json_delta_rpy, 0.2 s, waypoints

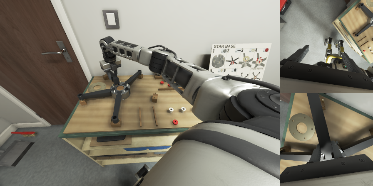R 635 -236 106, 17 0 -99, 2 -100 0, 33. L 295 235 485, 0 0 -100, 0 -100 0, 110. Base. Head -38 43. Camera 106 -51 450, 58 -45 -68, -62 -79 0

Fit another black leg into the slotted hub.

{"right": {"position": {"x": -0.2, "y": 0.0, "z": -1.7}, "rotation": {"roll": 0.1, "pitch": -0.6, "yaw": 0.0}, "grip": 0.21}, "left": {"position": {"x": -0.5, "y": -0.2, "z": 0.2}}}
